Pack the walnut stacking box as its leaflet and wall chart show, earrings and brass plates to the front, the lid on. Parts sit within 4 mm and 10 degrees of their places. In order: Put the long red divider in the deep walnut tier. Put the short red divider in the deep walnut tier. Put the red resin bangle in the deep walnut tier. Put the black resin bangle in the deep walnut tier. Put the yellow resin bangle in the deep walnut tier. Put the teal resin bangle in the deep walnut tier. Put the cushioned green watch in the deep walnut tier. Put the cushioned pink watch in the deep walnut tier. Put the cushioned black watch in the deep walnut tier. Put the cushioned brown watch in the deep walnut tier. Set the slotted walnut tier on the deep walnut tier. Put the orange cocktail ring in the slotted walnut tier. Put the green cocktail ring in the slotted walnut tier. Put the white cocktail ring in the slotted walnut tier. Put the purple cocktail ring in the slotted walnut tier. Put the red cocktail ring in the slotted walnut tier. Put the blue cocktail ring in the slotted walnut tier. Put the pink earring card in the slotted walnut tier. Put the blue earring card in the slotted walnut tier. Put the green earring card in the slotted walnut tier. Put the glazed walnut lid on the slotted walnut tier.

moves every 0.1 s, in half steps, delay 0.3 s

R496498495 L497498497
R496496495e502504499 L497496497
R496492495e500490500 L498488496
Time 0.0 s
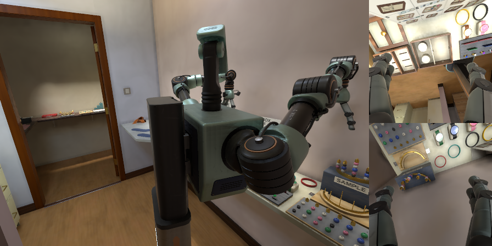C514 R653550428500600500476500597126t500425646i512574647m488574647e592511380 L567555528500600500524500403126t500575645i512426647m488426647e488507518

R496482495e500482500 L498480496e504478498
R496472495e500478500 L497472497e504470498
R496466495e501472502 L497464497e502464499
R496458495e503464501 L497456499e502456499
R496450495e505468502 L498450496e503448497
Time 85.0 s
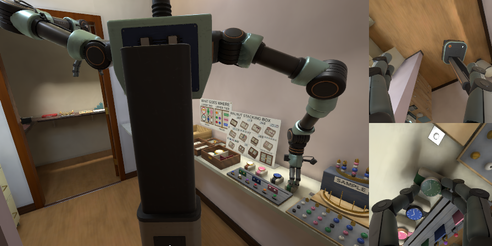C514 R622624434500600500459500409033t500474645i512524647m488525646e607503388 L361484503500600500600500495126t500575645i512426647m488426647e348436426

Ri500498500m500499500
Rt500505498i500495499m500496499
Rt500509497i500492498m500494498
hold
Rm500494499
hold
R503494498
R506482501
R517466512
R522452526
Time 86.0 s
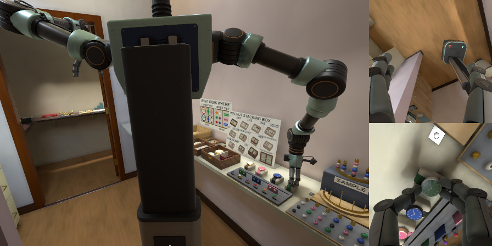C514 R623624434500600499459500409030t500476645i512523646m488523646e608502389 L361484503500600500600500495126t500575645i512426647m488426647e348436426

R513444548
R498442567500502500500
R477448582500504500500
R458458587
R447468585501504502500
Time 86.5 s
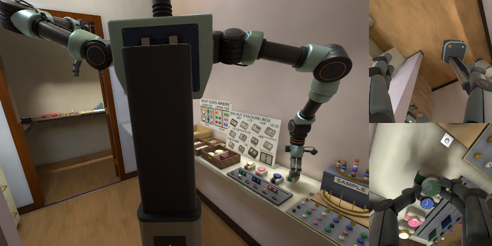C514 R626612443500600500459500409030t500476645i512523646m488523646e617486403 L362484503500600500600500495126t500575645i512426647m488426647e348436426

R440478580501504502500
R435484577500504500500
R430488580502504499500
R429492582
R426494581500504500500
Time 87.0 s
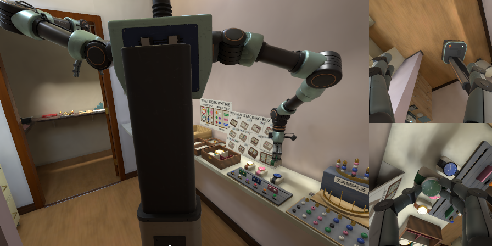C514 R612605466500600499455499411030t500476645i512523646m488523646e611502401 L362484503500600500600500495126t500575645i512426647m488426647e347436426

R425496580
R425498577502504499500
R424500575
R425500574500502500500
R427502573499504498500
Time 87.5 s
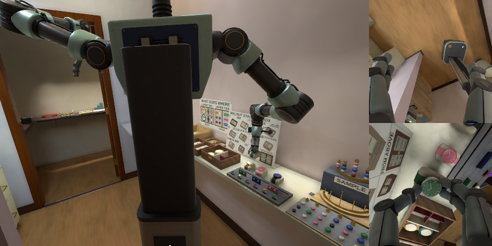C514 R592604488500600500452500412030t500476645i512523646m488523646e591532410 L361484504500600500600500495126t500575645i512426647m488426647e348436426

R425506574
R434506565502502499500
R441506557
R452506546500502500500
R463506538
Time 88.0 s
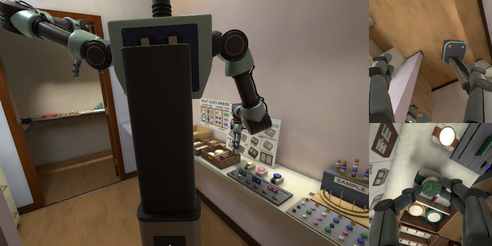C514 R572605508501600500450500413030t500476645i512523646m488523646e566546429 L361484504500600500600500495126t500575645i512426647m488426647e348436426

R476504531
R486504521
R493502510503502500500
hold
hold
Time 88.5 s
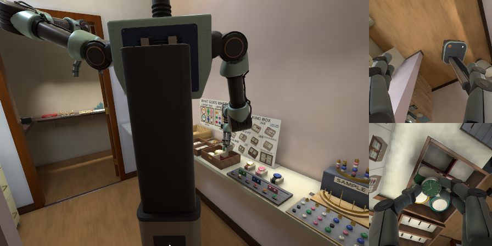C514 R563607519501600499449500414030t500476645i512523646m488523646e555546440 L361484503500600500600500495126t500575645i512426647m488426647e347437426

R502498496500500500500
R502500499
R502512499
R502526496500500503500
R501540494501500504500
